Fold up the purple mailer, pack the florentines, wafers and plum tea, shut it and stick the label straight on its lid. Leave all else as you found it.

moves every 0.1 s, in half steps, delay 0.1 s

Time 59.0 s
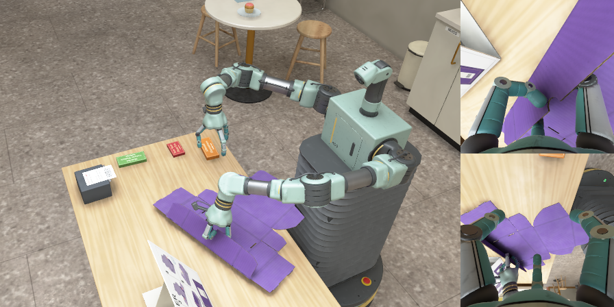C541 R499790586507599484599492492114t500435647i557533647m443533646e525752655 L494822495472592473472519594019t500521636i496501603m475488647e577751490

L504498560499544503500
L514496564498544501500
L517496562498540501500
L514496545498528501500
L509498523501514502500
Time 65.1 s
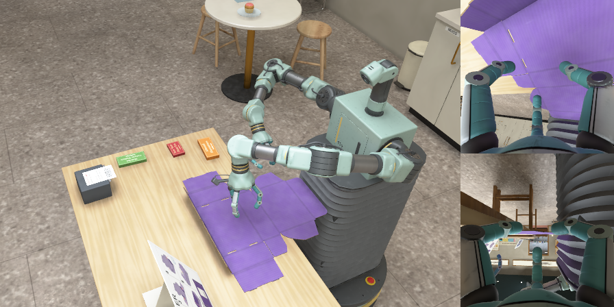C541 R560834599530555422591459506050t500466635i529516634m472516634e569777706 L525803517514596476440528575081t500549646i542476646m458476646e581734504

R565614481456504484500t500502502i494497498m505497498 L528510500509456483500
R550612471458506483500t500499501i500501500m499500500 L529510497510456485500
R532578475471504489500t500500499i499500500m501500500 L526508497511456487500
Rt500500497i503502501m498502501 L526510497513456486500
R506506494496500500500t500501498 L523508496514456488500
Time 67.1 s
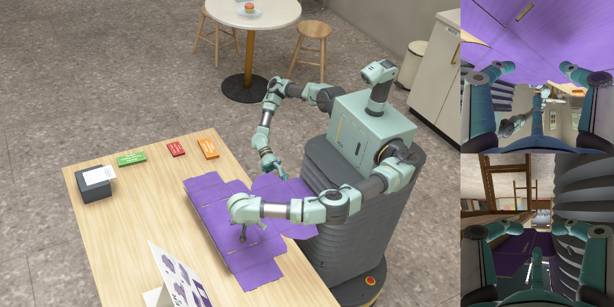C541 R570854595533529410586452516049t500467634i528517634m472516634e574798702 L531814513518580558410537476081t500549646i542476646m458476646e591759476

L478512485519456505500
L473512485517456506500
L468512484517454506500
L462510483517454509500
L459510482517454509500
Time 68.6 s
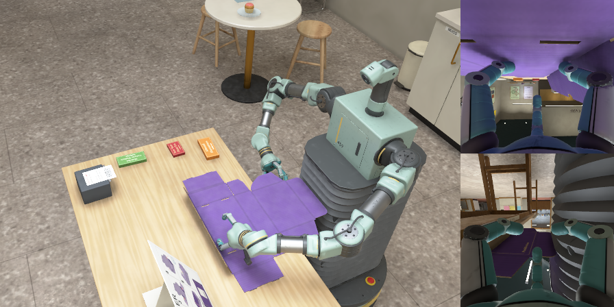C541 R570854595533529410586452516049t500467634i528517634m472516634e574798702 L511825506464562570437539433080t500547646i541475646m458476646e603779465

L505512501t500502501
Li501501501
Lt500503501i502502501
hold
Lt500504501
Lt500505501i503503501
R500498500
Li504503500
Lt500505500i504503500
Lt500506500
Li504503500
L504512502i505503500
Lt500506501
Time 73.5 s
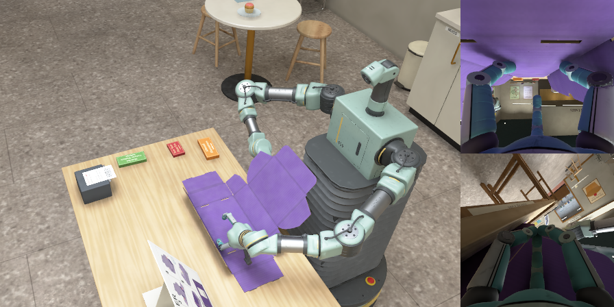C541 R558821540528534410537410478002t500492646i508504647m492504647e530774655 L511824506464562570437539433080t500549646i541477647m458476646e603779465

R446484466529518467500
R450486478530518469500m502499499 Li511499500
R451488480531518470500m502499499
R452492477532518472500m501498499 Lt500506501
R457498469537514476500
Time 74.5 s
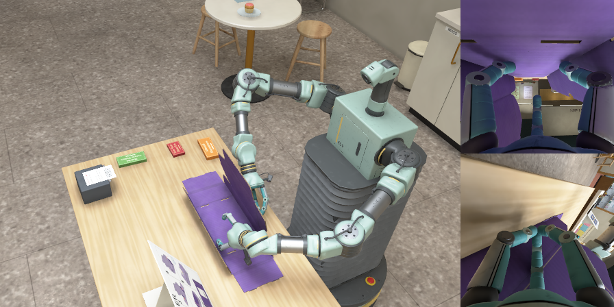C541 R537821523524571433500431427001t500491647i508504647m493503647e530737618 L511824506463562570437539433080t500548647i542476646m458476646e603779465

R454484476539498508500m500500499e538444402
R468488488525498507500m500501500
Rm499502500 Lt500505500i512499500
Rm497504501 Lt500502500i506501500m501501500
Rm496504501 Lt500495500i495505500m507504500
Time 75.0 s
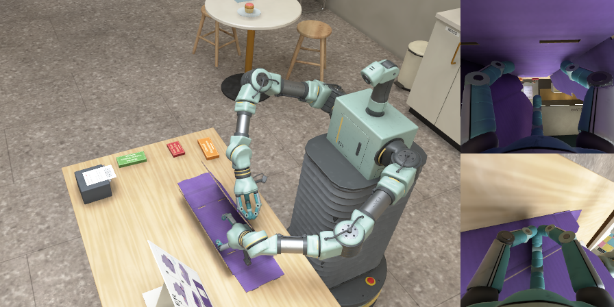C541 R532820521521582446502445417000t500491647i508504647m495503646e536729606 L511824506463562570436538433082t500551647i542475647m458476646e603779465

Rm495505501 Lt500489499i487508498m513508498
R495498519494498497500m494505501 Lt500487499i485510498m514508498
R490492554480500493500m493504501 Lt500493499i493504499m505503499
R492492590466500494500 Lt500509501i510494501m489494501
R499496607461498497500m494498502 Lt500513502
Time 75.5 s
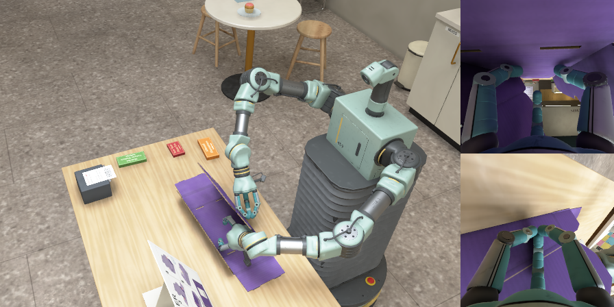C541 R530819524522578441500440420003t500492647i508504647m491508646e532732618 L511826506464562570436539433055t500538645i530483645m470483645e603779465

R508500581471498503500m498494502 Lt500515502i510494501
R508500542485498502500m504490500 Lt500515502i508496501
Rm507491499 Lt500514501i507497501
Rm511494497 Lt500514501i507498501
Rm512498495
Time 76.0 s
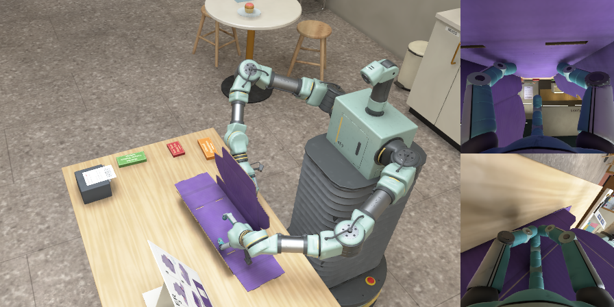C541 R531818537522568430501428431002t500491647i508504647m491500648e529738635 L512825507464562570436539433076t500545646i539476646m458476646e603779465

R500500500m512503494 Lt500515500i507499500
R501498502m507508497 L501498502500500500500t500515500i507499500
Rm502512498 Lt500515500i508499500
Rm497511499 Lt500514500
Rm493506500 Lt500509500
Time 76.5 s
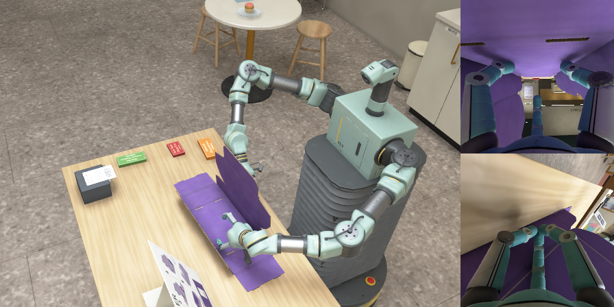C541 R531818537522568430501428431003t500492647i509505648m497509646e529738635 L511824507463561570436538433085t500553646i544475647m458476646e603779465

Rm491497500 Lt500507500
Rm491488500 Lt500505500i503500500
Rm495485500 Lt500503500i502501500
Rm500482499 Lt500502500
Rm504487499 L504508500t500501500i501501500
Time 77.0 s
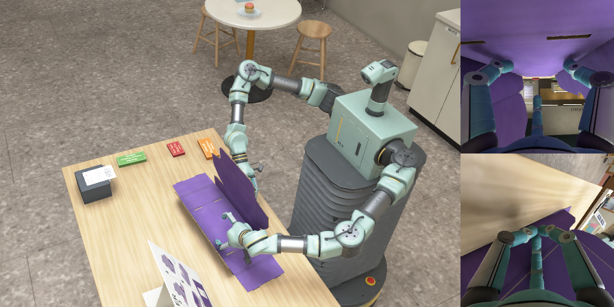C541 R531818537522568430501428431004t500492647i508504647m487500646e529738635 L511824507463561570436538433086t500555647i545475647m458476646e603779465

R502500508497500502500m509496499 L507518500500500496500t500499500
R504502523490500503500m515506499 L507526500i500502500
R517510553480498509500m515510497 Lt500498501
R526514582472496516500m514510495 Lt500498501
R535516605469494518500m508514497 Lt500498501i501505500
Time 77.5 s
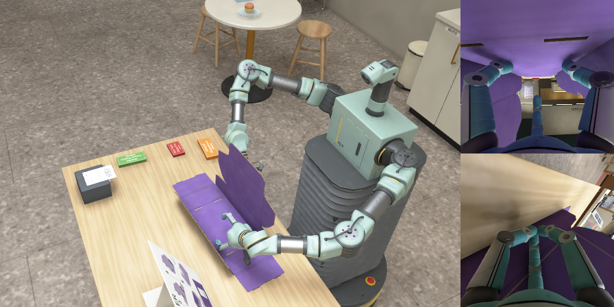C541 R532819542521564426504423436000t500491647i508504647m495503648e529744647 L511824506463561570436537433084t500552646i543473646m458476646e603779465

R530510616471492514500m501514498 Lt500498501
R524508622476492507500m498503499 Lt500497501i501506501
R515504625482490501500m495493500 Li502506501
R506504626487492494500m496490501 Lt500497500
R491498625494490490500m497493500 Li503506500
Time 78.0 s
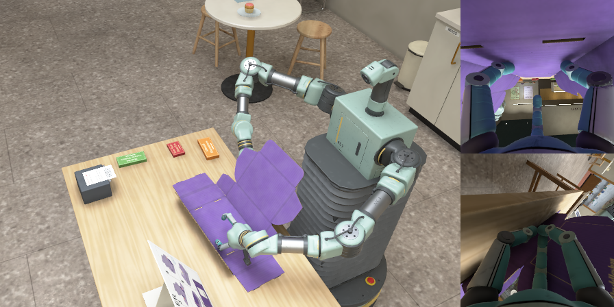C541 R537821567521550416513413452003t500492647i508504647m495509646e541760680 L511824506462561569436537433081t500550647i541474647m458476646e603779464

R475492621501488490500m499496500 Lt500497500
R459482614508484493500m500498500 Li504506500
R447476609513480495500 Li505506500
R448476597513482495500
R464482565510486497500
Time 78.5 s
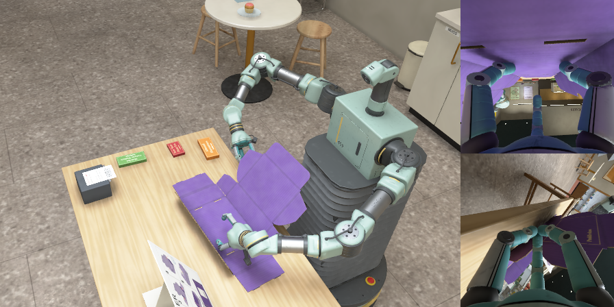C541 R530819593532551420513414451001t500492647i508504647m493505647e550760692 L511825506463562569436537433080t500548647i540475646m458476646e603779465

Lt500499500i506507500
hold
hold
Li507507500
hold
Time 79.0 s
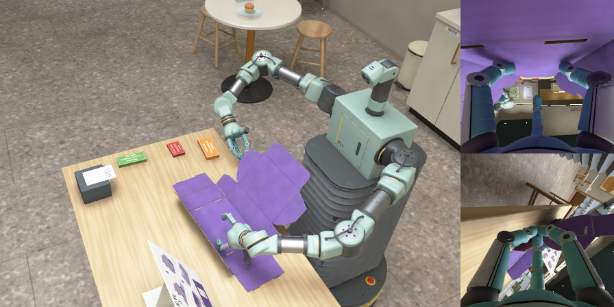C541 R526817599536553423515415449001t500492647i508504647m493505647e550759692 L511825506463562569437538433079t500548646i541475646m458476646e603779465

hold
R501498497
Li508507500
Li508507501
Lt500500501
Li509507501
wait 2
R501498497 L509522504i510507500
L510522506 B501499500
L513522506i511507500 B503499501
L517522509501502495500 B505499502
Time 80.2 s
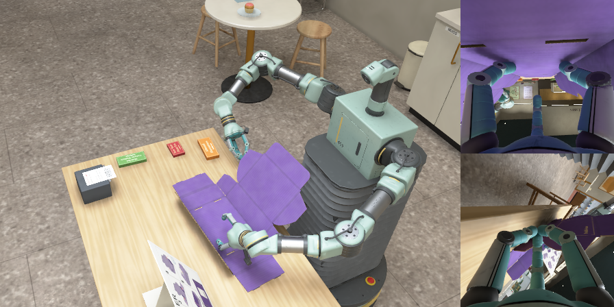C541 R526817599536553423515415449001t500492647i508504647m493505647e549759691 L511824506463562570437538433079t500549647i541476647m458476646e603779464

L518522511t500500499i511506499 B506498502
L521522509 B507497502
L524522509500504496500 B508497503
L526522513i511506500 B510497503
L528522512501504497500t500501501 B511496503
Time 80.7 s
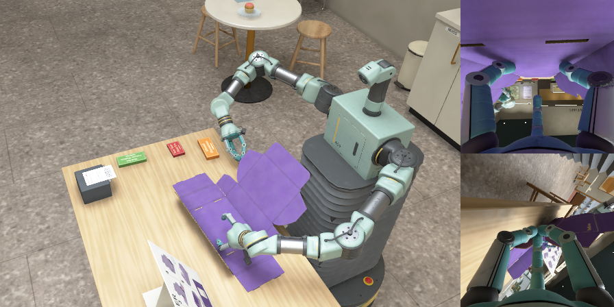C541 R522818597536553423515415449001t500492647i508504647m493505647e545759690 L511824506463562570437539433080t500548646i541476646m458476646e602779462

L530522513i512506500 B512496504
L531522514501504497500 B513495505
R502498499 L535522517 B514495505
L537522516t500502501 B515495504
L538522517501504497500 B515495505
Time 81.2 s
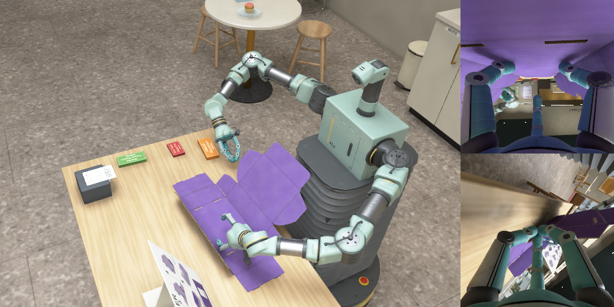C541 R516817595538553424516415449001t500492647i508504647m493505647e536759688 L511824506463562570437539432079t500547646i542475646m458476646e602779457

L538522517501506497500t500503501 B516494505
L538522517 B517494506
L539522519t500504501i512507500 B517494505
L539522519501506497500 B517494506
L541522518 B517494505
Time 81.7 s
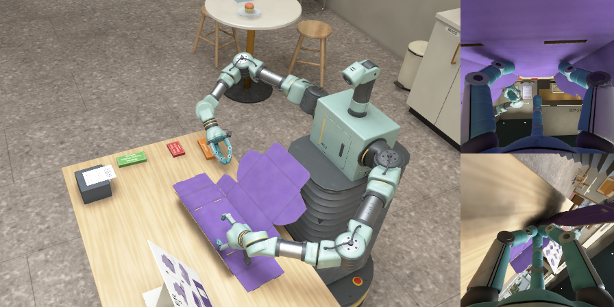C541 R507817591539553424517415449001t500492647i508504647m493505647e525759685 L510825506463562570438539432079t500546646i542475646m458476646e601779452

L541522518t500505501i512508501 B518494506
L541522518501506497500t500506501 B517494505
L539522519 B517494506
L538522517499506498500t500507501 B516494505
L536522518i513509500 B516494505
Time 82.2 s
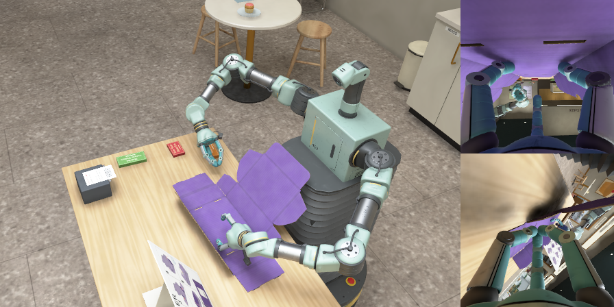C541 R498817588540553425518415450001t500492647i508504647m493505647e514759681 L511824506463561570437539433079t500547647i542475647m458476646e600779447

L535522517t500507501 B516494505
L533522518501504497500t500508501 B515495505
L531522517 B514495505
L530522515500504500500 B513496504
L528522516500504500500t500509500 B512496504
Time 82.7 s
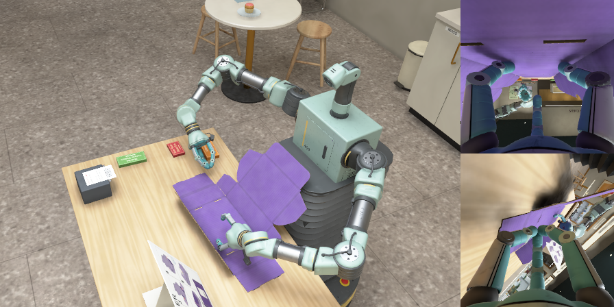C541 R490817584542553426519415450001t500492647i508504647m493505647e505759678 L510824506464562570438540432079t500547647i542475647m458476646e599779444

L524522514 B511496503
L523522512t500509500 B510496503
L520522511500504500500t500510500i513509499 B509497503
L518522511 B507498503
L514522508t500510501 B505498502
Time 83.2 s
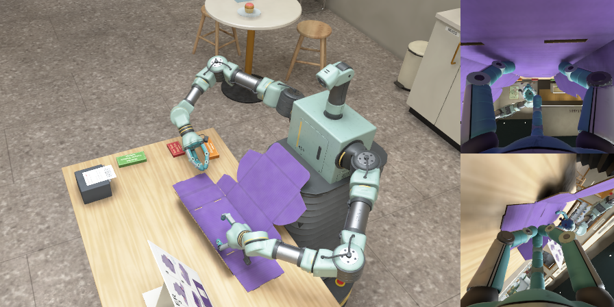C541 R484817582542553426519415450001t500492647i508504647m493505647e499759676 L511824506464562570437540433080t500547646i542476647m458476646e598779442

L512522505 B504498501
L509522504 B503499501
hold
Li514509500
L504522502
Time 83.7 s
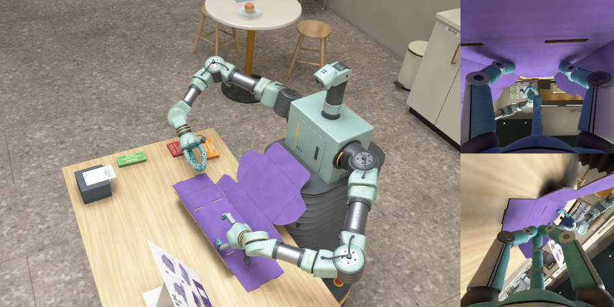C541 R483817581543553427519415450001t500492647i508504647m493505647e498759676 L511824506463562570437539433080t500548646i542476646m458476646e598779441

hold
hold
R488492486495490512500t500495497i508505492m491505493 L500504500500500500500t500509501
R476486475493480525500t500479492i518511490m476513491 L500508500
R467484463489472534500t500474498i529517500m471516500 L499514498i514508500
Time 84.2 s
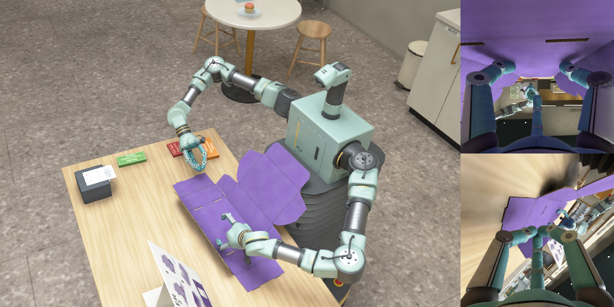C541 R481817580543554427526416453015t500485644i513508641m486508641e496759673 L511824507463562570438539432083t500552647i544477647m458476646e598779441

R467486463490470536500t500471502 L502520496t500505500
R469490462489470537500t500482504 L503522498t500504500i512507500
R471492461489472537500 Lt500504500
R473498460489472537500 Li511507500
R473500460489472537500m499501500 Lt500503500
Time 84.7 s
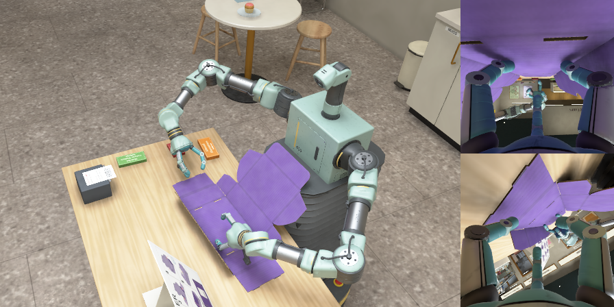C541 R474815572543559432557424469069t500457646i537521645m464521645e490757664 L510824506463561570437539433083t500551647i543476647m458476646e598779441

R474502462489470537500
R473502460489470537500 Lt500503500
R474504459490470538500 Lt500503500
R474504459490472538500 Lt500502500i511508500
R473504460489472537500
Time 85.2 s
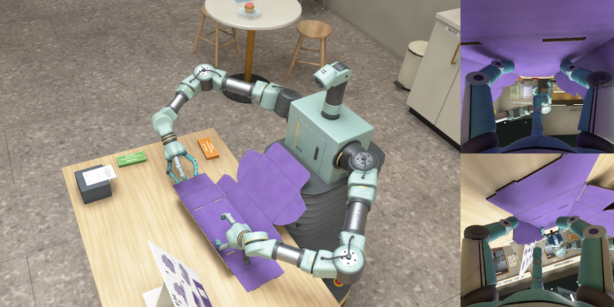C541 R468816563541566437580441491070t500457646i537522646m463522645e486757654 L510824506464561570437539433082t500550647i543475647m458476646e598779441

R474502462490472536500 Li510509500
R471502461490472536500 Lt500502500
R474500462489472534500 Li510509499
R484502468493480525500 Lt500501500
R499500470
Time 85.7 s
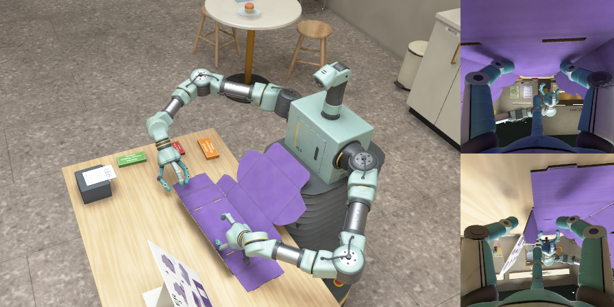C541 R462817555537570439592463513070t500457646i537522646m463522645e482757645 L510824506463561570437539433082t500549646i543475646m458476646e598779441

R515500466 Li509510500
R527500454e494496473 Lt500501500
R532502447e493494467
R533502449 L504518500i509511500
R521500465
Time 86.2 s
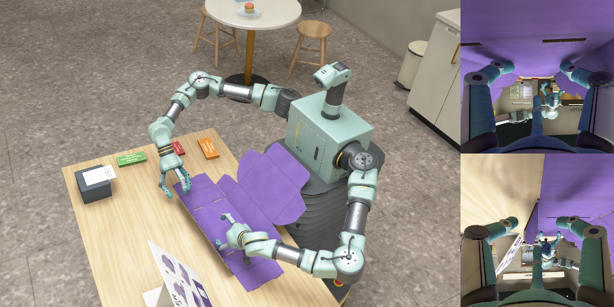C541 R467818546536571440593465514070t500457646i537522646m463522645e481756639 L510824506463561570437539433082t500549646i543475646m458476646e598779441

R512498481 Li509511500
R504498495
Lt500500501
Li508512501
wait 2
Li508512500
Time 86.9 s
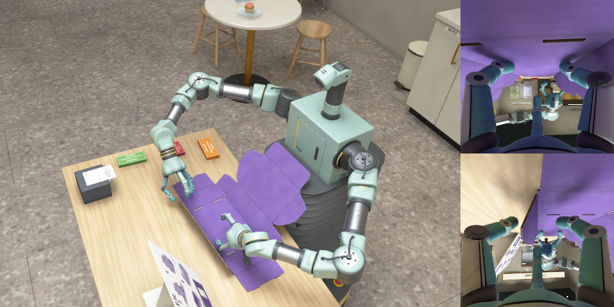C541 R468818544536571440592465514070t500457646i537522646m463522645e481756638 L510824506463561570437539433081t500549647i542475647m458476646e598779441

R499500503
hold
hold
Li508513499
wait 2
R501498497
R503496501 Lt500501500
R519490512
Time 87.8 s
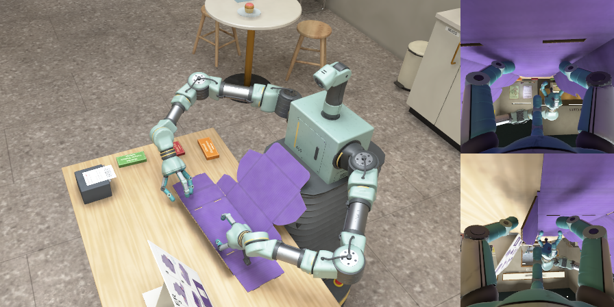C541 R468818544536571440592465514070t500457646i537522646m463522645e481756638 L510824506463561570437539433081t500548647i542475647m458476646e598779441

R537482527
R553476532
R561472525
R566476510
R567476496 Li508513500
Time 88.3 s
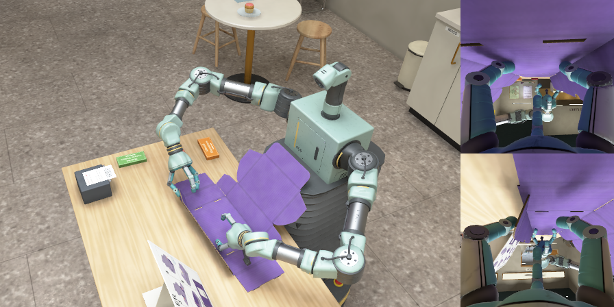C541 R477814549536571440593465514071t500455646i537522646m463522645e484753647 L510824506463561570437539433081t500549647i542475646m458476646e598779441

R566480483t500502500
R563482468t500503500
R556490456
R547494445
R533500437e486488439
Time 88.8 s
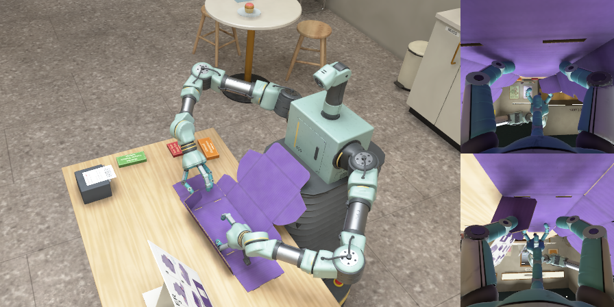C541 R490811544536571440593465514070t500456646i537522646m463522645e483749644 L510824506463561570437539433081t500549647i542475647m458476646e598779441

R521502440
R503500482
R487494530
R468490565 Li508514499
R451486567
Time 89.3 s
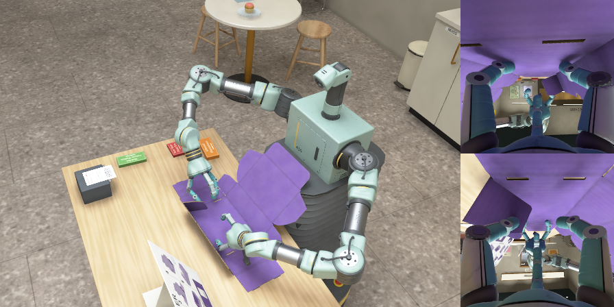C541 R492811539536571440593465514069t500458646i537522646m463522645e483749643 L510824506463561570437539433080t500548647i542475647m458476646e598779441

R437478550
R435470531t500499500
R452474514500500500500
Li509513500
hold
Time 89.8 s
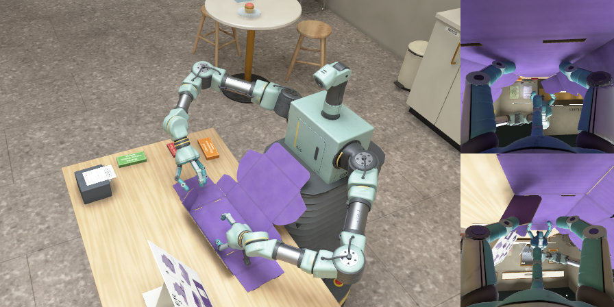C541 R480807548536571439592465514069t500458646i537522646m463522645e484749648 L510824506463561570437539433080t500548646i542476646m458476646e598779441

Li509512500
Li510512500
R503500505
R514510536
R528520569
R546528591
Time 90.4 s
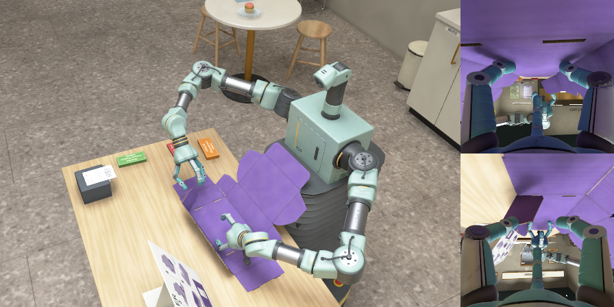C541 R481807551536571440593465514070t500457646i537522646m463522645e486750652 L510824506463561570437539433080t500548647i542476647m458476646e598779441

R557532594 Lt500502500
R564540588 Li511511499
R567546579
R568552574e544526572 Li511510500
R564552567e540526558
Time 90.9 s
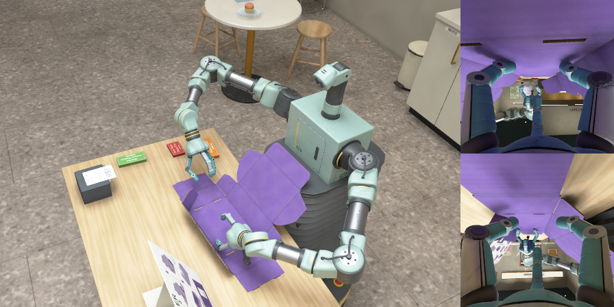C541 R493816570536571439593465514070t500457646i537522646m463522645e495755672 L510824506463561570437539433080t500549646i542477646m458476646e598779441

R549540541e525516536 Lt500502501
R533522509e505506509
R526506473
R528500452
R533502444 Li512509500
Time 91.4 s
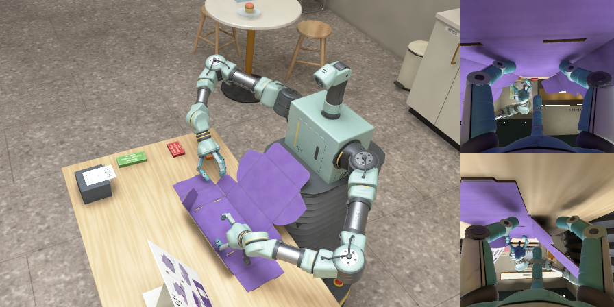C541 R502822575536571439593465514070t500457646i537522646m463522645e496757674 L510824506463561570437539433080t500549647i542477647m458476646e598779441

R527498447
R503484461
R479466471
R463452473
R465450467 Li512509499
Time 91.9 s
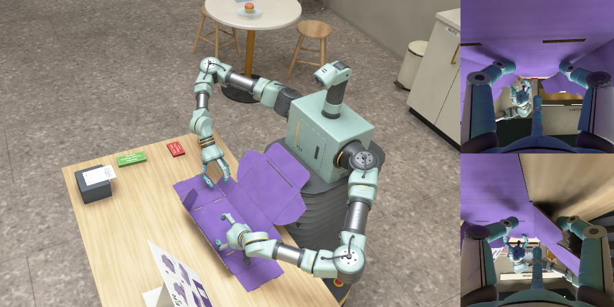C541 R503820566536571440593465514070t500457646i538522646m463522645e492755667 L510824506463561570437539433080t500548647i542476647m458476646e598779441

R472452456
R481456446e477474448 Lt500502500i512508499
R495462439i497500500e476472442
R507470436i497500500e477472440 Li512508500
R518478434i496500500
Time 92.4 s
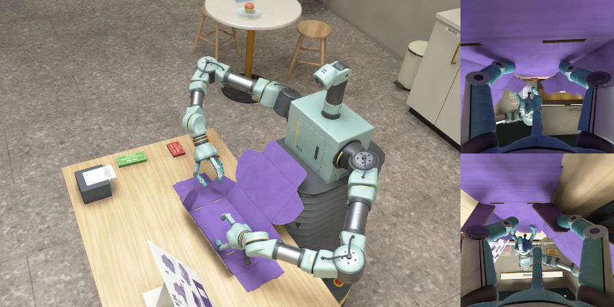C541 R499810554536571440593465514071t500457646i539521646m463522645e488749657 L510824506463561570437539432080t500548646i542476646m458476646e598779441

R528488436
R538500441 Li513508500
R542508453 Lt500503500
R516502488i497500499
R484494528
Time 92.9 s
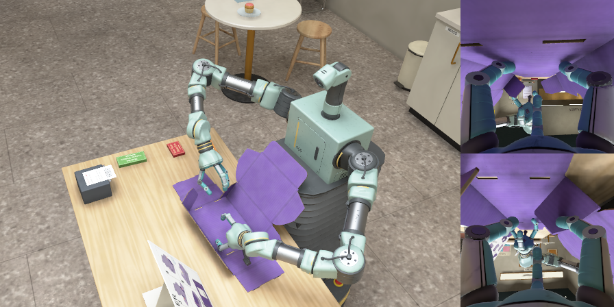C541 R505810543536571440593465514069t500457646i537521646m463522645e484746645 L510824506463561570437539433080t500548646i542476646m458476646e598779441

R465490564 Lt500503501
R470492580i500501500
R494492582i501500500 Li513508501
R510490577502502499500i502500501
R505496557510512497500i502500501
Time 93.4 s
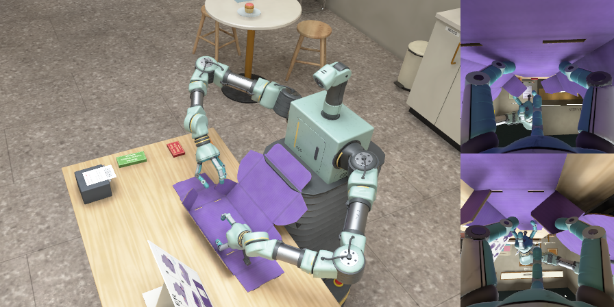C541 R501808557536571439593465514068t500457646i535521645m463522645e490749662 L510824506463561570437539432080t500548647i542476647m458476646e598779441

R487506538519524493500 Li514507500
R471516521526534492500i501500500 Lt500503500
R463518517530538492500
R462518515530538492500e496484489
R462516518530538492500
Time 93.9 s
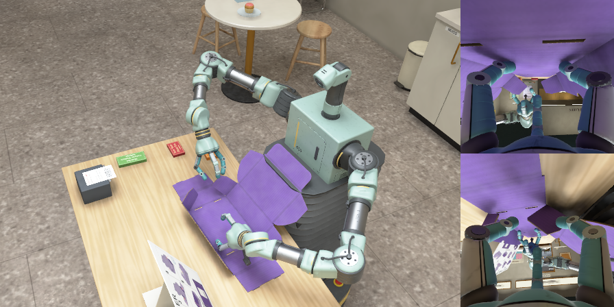C541 R496811565528578444591460489069t500457646i537522646m463522645e492746664 L510824506463561570437539433080t500548647i542476647m458476646e598779441

R462516518528538493500
R461516516528538493500e492492482 Lt500504500
R462518515530538492500e489494476 Li515506499
R462518515530538492500
R463518517530538492500
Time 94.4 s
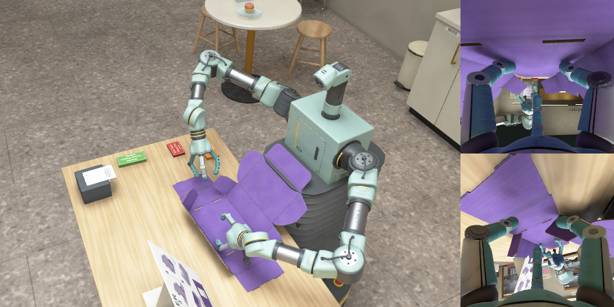C541 R487815568518588456581461456070t500457646i537522646m463522645e490744660 L510824506463561570437539433080t500548646i542476647m458476646e598779441

R462518515528538493500e487498473 Li515506500
R462518515528538493500
R461518516530538492500
R461518516530538492500 Lt500504501
R465516516527536491500
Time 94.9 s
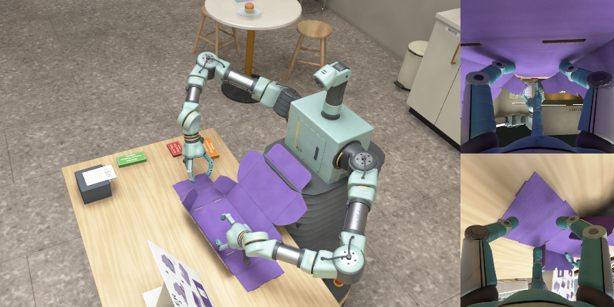C541 R479820572513595471562469427070t500457646i537522646m463522645e488742653 L510824506463561570437539433080t500548646i542476646m458476646e598779441

R475510510519526496500
hold
hold
Li515505500
hold
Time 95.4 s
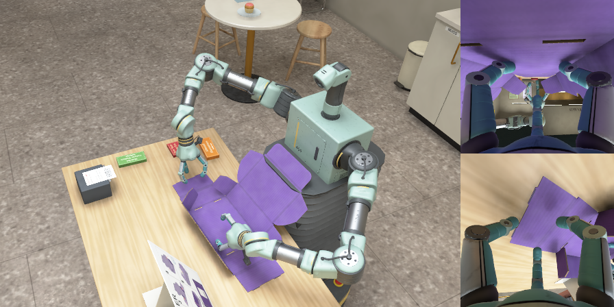C541 R474822574512597479550476417070t500457646i537522646m463522645e487741650 L510824506463561570437539433080t500548647i542476646m458476646e598779441

R502500499 Li516505500
R503508498502500499500
R502516496503500501500e492514486
R503522494505498501500e489522485
R503524494e489524485 Lt500505500
R503522494e491518484
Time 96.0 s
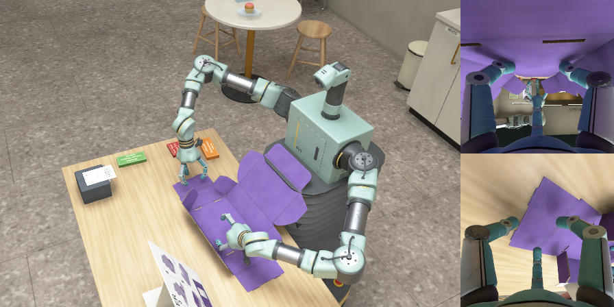C541 R475825573512598482551478416070t500457646i537522646m463522645e485744648 L510824506463561570437539433080t500548647i542476646m458476646e598779441

R503520494e493514488
R503512494e495512491
R504506495
R505504493500500500500
R507504489 Li517504500
